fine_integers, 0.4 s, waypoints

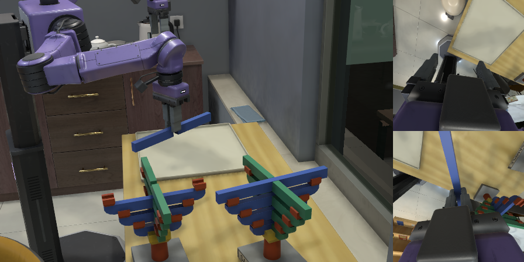R 241 -621 269, 0 0 -100, 35 -94 0, 15. L 421 -54 402, 0 0 -100, 0 -100 0, 94. Base. Camera -189 -1789 772, 36 85 -39, 91 -41 -4
24148,-62057,26894,-30883,-5622,-62,1458,42079,-5384,40204,31411,25,9,9400,0,0,0

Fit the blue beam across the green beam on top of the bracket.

14568,-77557,30008,-31474,127,-16,0,42090,-5377,40207,31413,28,14,9400,-1,-1,-1
